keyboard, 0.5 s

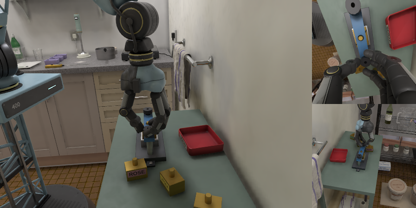R -41 294 553, 0 100 0, 98 0 -20, 25, tips 0 -21 175, 30 7 174, 0 27 179, -30 7 174. Camera 403, -2 38 92, 100 5 0

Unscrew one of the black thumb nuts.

> d1 r1 s2 q52 x15 thumb 0 -3 2 index 0 1 1 middle 0 2 1 ring 0 1 1
